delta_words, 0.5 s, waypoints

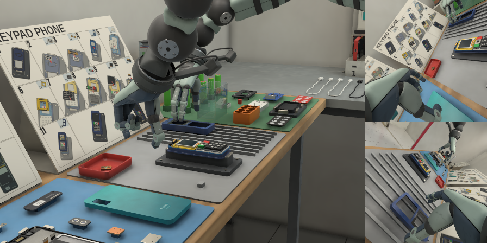R 7 306 1150, -1 100 -1, -44 -1 -90, 81, tips 13 -10 103, 20 89 104, 5 88 106, -8 34 55. L -73 256 788, 0 100 -1, 69 0 -72, 40, tips 13 -3 97, 13 -76 98, 5 -36 62, -8 -34 55. Base. Camera 354, -1 28 96, 100 2 0

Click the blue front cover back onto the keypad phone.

R down 19 close 11t500509501i500491501m500493499r500500500 L right 0t500500500i500500499m500500500r500500500 B500500500
